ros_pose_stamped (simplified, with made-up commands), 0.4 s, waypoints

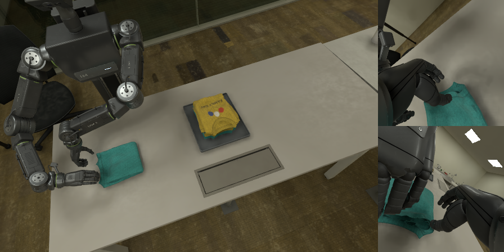R 536 -156 82, -5 46 -89, 19 87 45, 37, tips 13 15 104, 18 64 105, 4 65 105, -11 64 102, -23 66 92. L 424 -171 84, -2 41 -91, -32 86 40, 37, tips 13 -15 104, 18 -65 105, 3 -64 105, -10 -65 102, -23 -67 91. Base. Camera 1035 234 997, -54 9 -83, 31 95 -10
right_pose: {position: {x: 0.5359, y: -0.1558, z: 0.0821}, orientation: {x: -0.085, y: -0.967, z: -0.235, w: 0.046}}
right_gripper: {position: 0.0371}
right_thumb: {thumb_x: 0.0127, thumb_y: 0.0146, thumb_z: 0.1043}
right_index: {index_x: 0.0179, index_y: 0.0640, index_z: 0.1051}
right_middle: {middle_x: 0.0036, middle_y: 0.0646, middle_z: 0.1048}
right_ring: {ring_x: -0.0105, ring_y: 0.0643, ring_z: 0.1021}
right_little: {little_x: -0.0230, little_y: 0.0662, little_z: 0.0915}
left_pose: {position: {x: 0.4239, y: -0.1707, z: 0.0842}, orientation: {x: -0.162, y: 0.964, z: 0.210, w: 0.027}}
left_gripper: {position: 0.0369}
left_thumb: {thumb_x: 0.0126, thumb_y: -0.0147, thumb_z: 0.1042}
left_index: {index_x: 0.0176, index_y: -0.0645, index_z: 0.1052}
left_middle: {middle_x: 0.0033, middle_y: -0.0639, middle_z: 0.1051}
left_ring: {ring_x: -0.0103, ring_y: -0.0650, ring_z: 0.1020}
left_little: {little_x: -0.0234, little_y: -0.0665, little_z: 0.0915}
base: {forward: 0.0000, left: 0.0000, turn_left: 0.000}

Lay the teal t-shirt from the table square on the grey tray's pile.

right_pose: {position: {x: 0.5286, y: -0.0079, z: 0.0876}, orientation: {x: -0.078, y: -0.996, z: -0.038, w: 0.010}}
right_gripper: {position: 0.0370}
right_thumb: {thumb_x: 0.0127, thumb_y: 0.0148, thumb_z: 0.1043}
right_index: {index_x: 0.0179, index_y: 0.0639, index_z: 0.1051}
right_middle: {middle_x: 0.0037, middle_y: 0.0644, middle_z: 0.1046}
right_little: {little_x: -0.0232, little_y: 0.0656, little_z: 0.0921}
left_pose: {position: {x: 0.4132, y: -0.0163, z: 0.0874}, orientation: {x: -0.139, y: 0.990, z: -0.010, w: 0.013}}
left_gripper: {position: 0.0368}
left_thumb: {thumb_x: 0.0125, thumb_y: -0.0140, thumb_z: 0.1045}
left_index: {index_x: 0.0176, index_y: -0.0644, index_z: 0.1053}
left_middle: {middle_x: 0.0033, middle_y: -0.0637, middle_z: 0.1050}
left_ring: {ring_x: -0.0102, ring_y: -0.0651, ring_z: 0.1020}
left_little: {little_x: -0.0233, little_y: -0.0666, little_z: 0.0914}
base: {forward: 0.0000, left: 0.0001, turn_left: 0.000}
